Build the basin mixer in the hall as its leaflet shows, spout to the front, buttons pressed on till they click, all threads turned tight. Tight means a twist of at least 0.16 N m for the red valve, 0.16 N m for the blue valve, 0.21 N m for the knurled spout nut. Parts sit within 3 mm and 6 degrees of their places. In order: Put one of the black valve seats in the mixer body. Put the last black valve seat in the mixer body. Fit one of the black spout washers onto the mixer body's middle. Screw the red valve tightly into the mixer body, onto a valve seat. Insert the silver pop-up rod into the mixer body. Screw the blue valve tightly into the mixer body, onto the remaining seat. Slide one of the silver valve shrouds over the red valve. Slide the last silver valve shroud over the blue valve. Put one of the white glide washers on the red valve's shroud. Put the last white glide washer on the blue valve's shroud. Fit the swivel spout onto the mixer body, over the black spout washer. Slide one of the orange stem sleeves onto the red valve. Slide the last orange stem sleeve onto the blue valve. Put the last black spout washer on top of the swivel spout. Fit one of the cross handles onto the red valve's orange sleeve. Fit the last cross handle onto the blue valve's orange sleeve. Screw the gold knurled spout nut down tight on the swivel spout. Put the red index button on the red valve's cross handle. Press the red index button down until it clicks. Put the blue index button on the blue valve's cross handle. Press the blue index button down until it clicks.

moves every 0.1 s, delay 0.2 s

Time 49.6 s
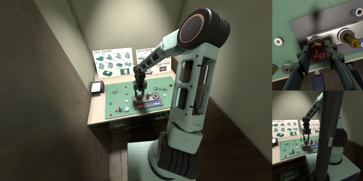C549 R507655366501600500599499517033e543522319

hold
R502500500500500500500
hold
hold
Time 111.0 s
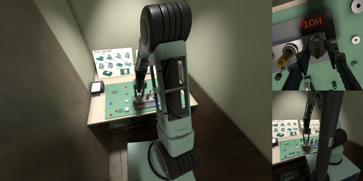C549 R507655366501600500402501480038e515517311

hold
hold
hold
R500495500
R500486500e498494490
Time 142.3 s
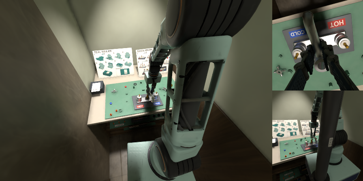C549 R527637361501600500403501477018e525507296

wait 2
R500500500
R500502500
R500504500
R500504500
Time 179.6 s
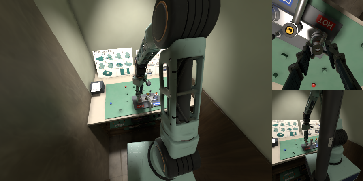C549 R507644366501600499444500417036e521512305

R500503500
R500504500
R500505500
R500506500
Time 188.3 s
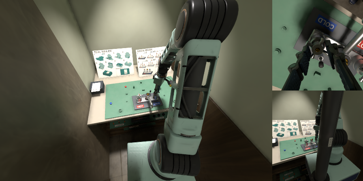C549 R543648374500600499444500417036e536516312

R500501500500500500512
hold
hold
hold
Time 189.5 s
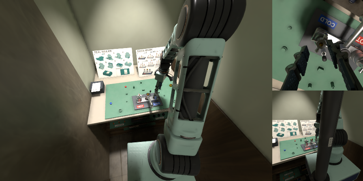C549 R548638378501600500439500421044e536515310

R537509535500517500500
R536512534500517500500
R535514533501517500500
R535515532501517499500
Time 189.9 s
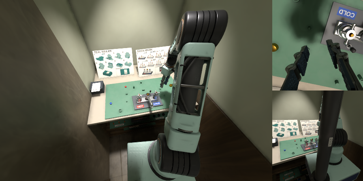C549 R563640392500600498422499438044e542526323

R535517531501517499500
R534519532501516500500
R534521531501515500500
R531523529501514499500
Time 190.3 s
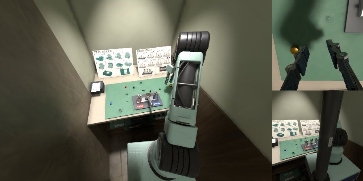C549 R579647406500600498408500460044e550542335

R527524525501512499500
R518522518501507500500
R510516510
R504508505501501499500
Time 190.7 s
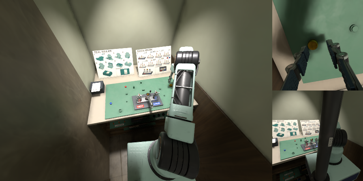C549 R592659418500600498402499480044e557562343

hold
hold
hold
R500507500
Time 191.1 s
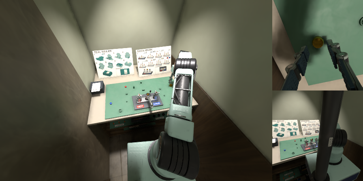C549 R593661420501600499402500481044e558565344

R500514500
R500519500
R500520500
R500516500
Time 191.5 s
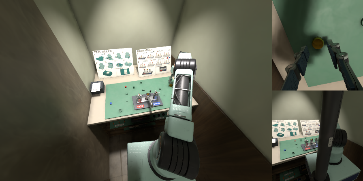C549 R593666419501600499402500480044e558568344

R500510500
R500504500
hold
hold
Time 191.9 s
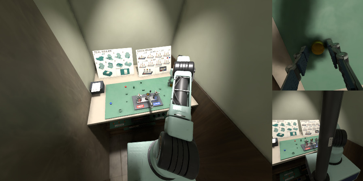C549 R593671419501600499402500480044e558571345

R500500500501500500476
hold
hold
hold
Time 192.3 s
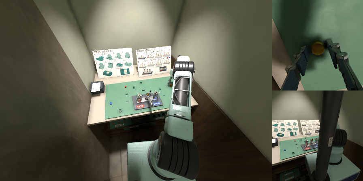C549 R593671419501600500402500480042e558570345

hold
hold
hold
hold
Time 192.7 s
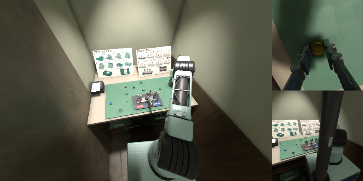C549 R593671419501600500402501480030e558570345

R495490497
R489479492
R478471484
R467470476
R461472472
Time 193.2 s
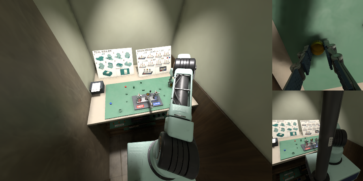C549 R588663416501600500402501480030e554558342

R460474471
R460477470
R459478470e473465478
R458479470
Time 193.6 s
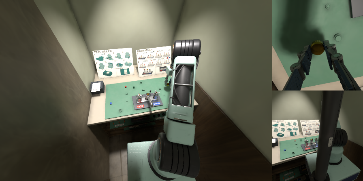C549 R573653405501600501402501480030e543536332

R458480470
R458482469
R456483469
R457485469
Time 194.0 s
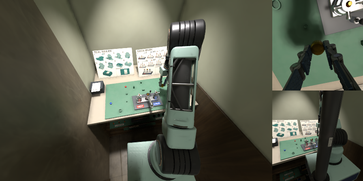C549 R555644391501600501402501480030e532522320

R456487468
R458492469
R461498472
R473506481
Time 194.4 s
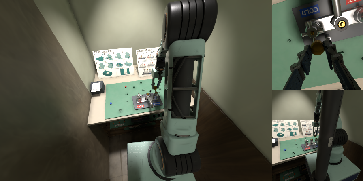C549 R536638378501600501402501480030e525513307

R484512489
R493509496
R498503499
hold
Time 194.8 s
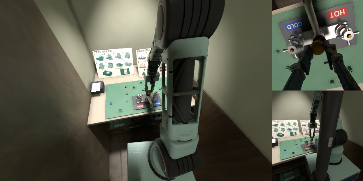C549 R526641370501600500402501480030e522512305

hold
hold
R500501500
R500503500
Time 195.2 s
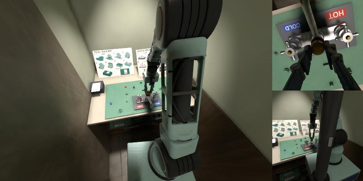C549 R525641370501600500402501480030e522512305

R500504500
R500504500
R500503500
R500503500
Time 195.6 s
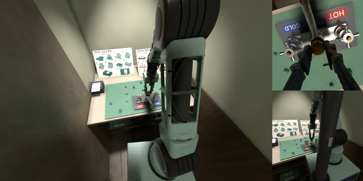C549 R525643370501600500402501480030e522512306

R500504500
R500504500
hold
hold
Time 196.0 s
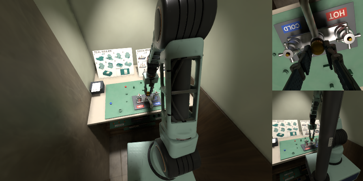C549 R525644370501600500402501480030e522513307

R501501500500510500500
R501501500500523500500
R500501500500536500500
R500501500500546500500
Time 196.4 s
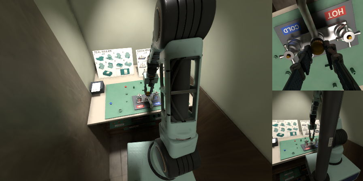C549 R525644370501600500400501503030e521513307

R500501500500549500500
R500501500500551501500
R500501500500551501500
R500501500500551500500e481505500
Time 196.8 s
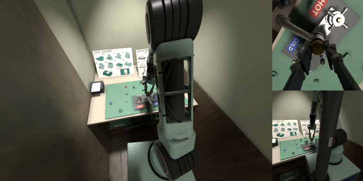C549 R525644370501600499422501562030e516514307

R499501501500551500500
R499501501500551500500
R499501501500551500500
R499501501500551500500
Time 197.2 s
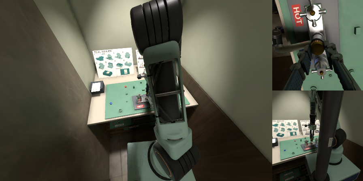C549 R526644370500600499497501600030e508516307

R499501501500550500500
R499501501500551500500
R499501501500551500500
R499501502500550500500
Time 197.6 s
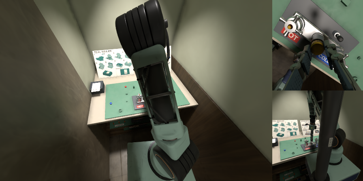C549 R526644370500600499567500575030e501518307

R499501502500551500500
R499501502500550500500e477513501
R499501502500540500500
R499501502500529500510
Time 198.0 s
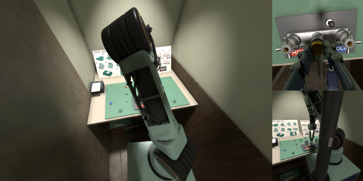C549 R526644370500600499598500518030e493522307

R499501502501515500500
R499501502501505500500
hold
R500500499499498500500
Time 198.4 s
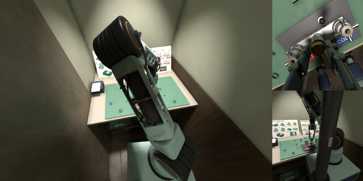C549 R525644370501600500600499491040e490524307

R500500500499488500500
R500500500500476500500
R501500500501462500500
R500500500500450500500
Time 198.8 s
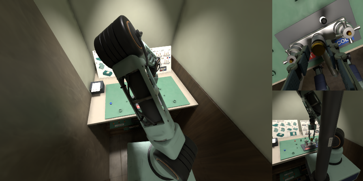C549 R525644370501600499600500509040e492523307

R500500500500446499500
R500500500500445500500
R500499499500444500500
R501499500500444500500
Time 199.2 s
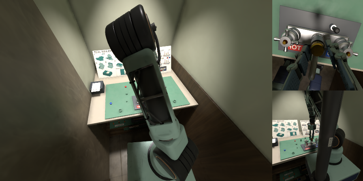C549 R525644370501600499555500583040e500519307

R500500500500445500500
R500500500500445500500
R500500500500445500500
R500500500500445500500
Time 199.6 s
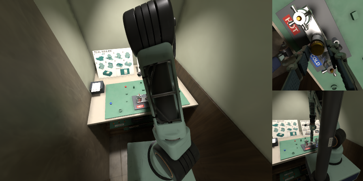C549 R525644370501600500475500597040e509516306

R501500500499445500500
R501500500500445500500
R500500500500444500500
R500500500500445500500
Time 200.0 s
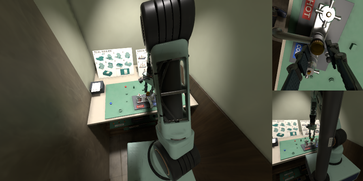C549 R525644370501600500417501555040e516514307

R500500500500445500500
R500500500500445500500
R500500499499445500500
R500500500499445500500
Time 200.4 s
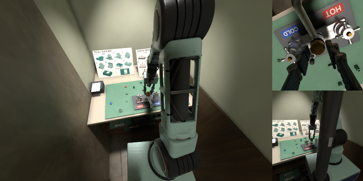C549 R525644370501600500403501475040e523513307

R500500500500444500500e510499501
R501500500500445500500
R501500500500445500500
R500500500500445500500
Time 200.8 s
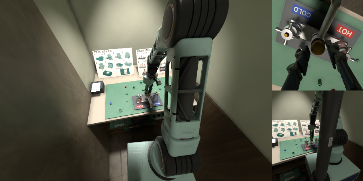C549 R525644370501600499454500411040e528513308

R500500500500444500500
R500500500500444500500
R500500500500444500500
R500500499500444500500
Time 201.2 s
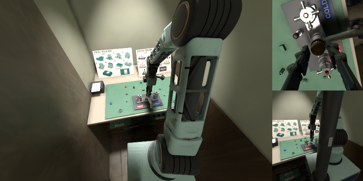C549 R525644370501600500535499406040e534513308

R500501499499444500500
R501501500499447500500
R501500501500457500500
R500499500500468500500
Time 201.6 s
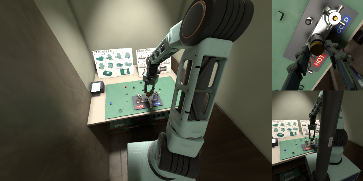C549 R526645370501600499595499470040e541514309

R499500499500483500500
hold
hold
R500500500500501500480
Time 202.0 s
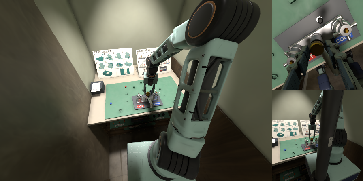C549 R525644370501600499600499491040e543514309

hold
hold
R502500500500500500500
hold
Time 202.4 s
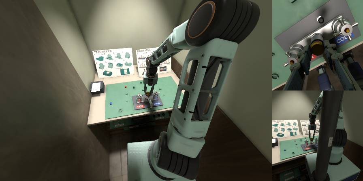C549 R525644370501600499600499491030e543514309

hold
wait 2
R502500500500512500500
R502500500500525500500
R501500500500539500500
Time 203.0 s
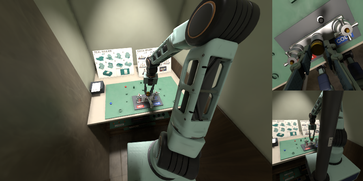C549 R525644370501600499598499479030e543514309

R501500500500551500500
R501500500501555500500
R501500500501556500500
R501500500500556500500e482499498
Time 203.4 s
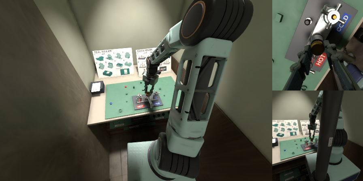C549 R525645370501600499558499419030e537513308

R501500500500555500500
R501500500501556499500
R501500501500555499500
R501500501500555500500
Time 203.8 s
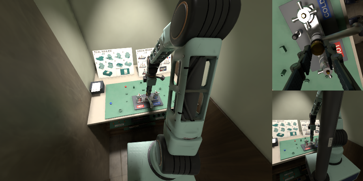C549 R525644370501600499478499402030e530513308

R501500501501556500500
R501500501501555500500
R501500501500555500500
R500500501500555499500
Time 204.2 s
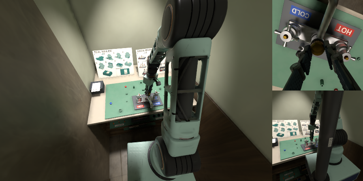C549 R525644370500600499418500443030e525513307

R500500501500556499500
R500500501501556500500
R500500501501556500500
R500500501500555500500e481503500
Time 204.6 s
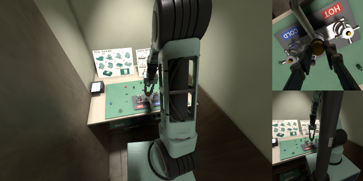C549 R525644370500600500405501532030e519513307

R500500501500555500500
R500500501500555500500
R500500501500556500500
R500500501500555499500
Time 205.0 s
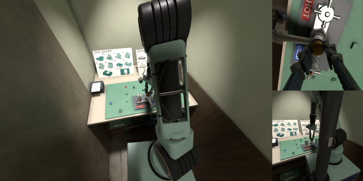C549 R525645370500600499461501592030e511515307

R500500501500555499500
R500500501500555500500
R500500501500555500500
R500500501500555500500
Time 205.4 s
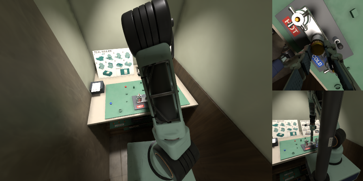C549 R526645370500600499541501591030e504517307

R499500501500556500500
R499500501500556500500e475512500
R499500501500554500500
R499500501500544500500
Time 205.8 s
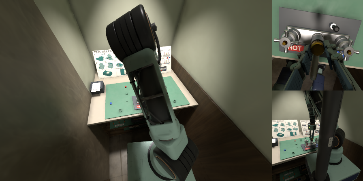C549 R525645370500600499592500540030e495521307

R499500501500532500510
R499500501500516500500
R499500501500505500500
hold
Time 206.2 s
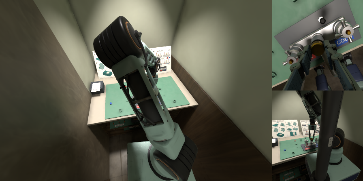C549 R525645370501600500600499491039e489525307

R500501499500498500500
R500501499500488500500
R500500499500476500500
R501500500500462500500
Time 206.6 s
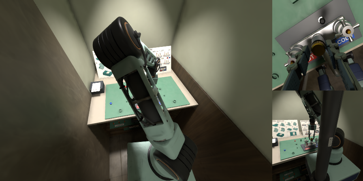C549 R525645370501600500600499498040e490524307

R501500500500450500500
R501500500500446499500
R500499500500444499500
R500499500500445500500
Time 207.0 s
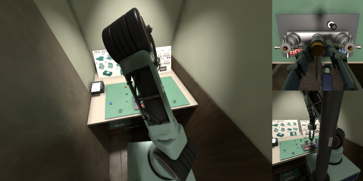C549 R525645370501600500571499570040e498520307

R500500500499446500500
R500500500499446500500
R500500500500444500500
R501500500500444500500
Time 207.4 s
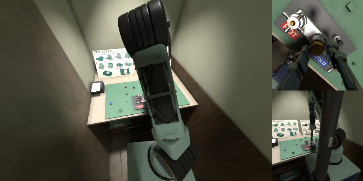C549 R525645370501600499496501600040e506517307

R500500500500446500500
R500500500500446500500
R500500499500445500500
R500499499499444500500
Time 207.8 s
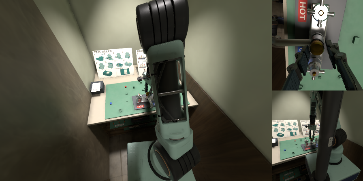C549 R525645370501600500423501564040e514514307

R500500500499445500500
R500500501500445500500
R501500500500444500500
R501500499500445500500e511499500
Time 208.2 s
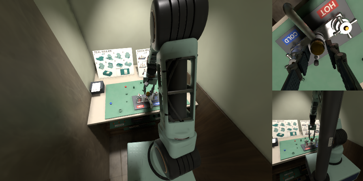C549 R525645370501600500401501485040e521513307

R500500500499445500500
R500500500499444500500
R500500500500446500500
R500500500500446500500
